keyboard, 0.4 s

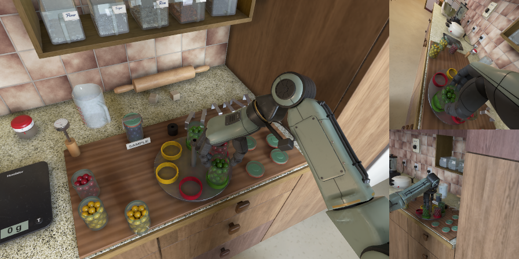R 89 542 403, 1 100 0, -99 1 11, 45, tips 19 23 149, 31 89 150, 8 86 150, -14 52 68. Base. Camera 654, 3 73 69, 100 -4 0

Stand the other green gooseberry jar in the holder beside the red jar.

> f12 w2 x15
